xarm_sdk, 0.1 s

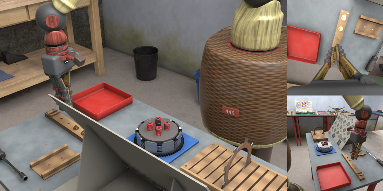R 556 -399 88, -1 1 -100, 99 12 -1, 6. Camera 1154 331 620, -71 -51 -49, -57 82 -3
arm.set_servo_cartesian([555.5, -398.9, 87.7, -179.3, -0.5, 96.8])
arm.set_gripper_position(39)

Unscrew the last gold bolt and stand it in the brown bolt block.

arm.set_servo_cartesian([557.5, -405.5, 70.6, -179.7, -0.2, 80.3])
arm.set_gripper_position(0)
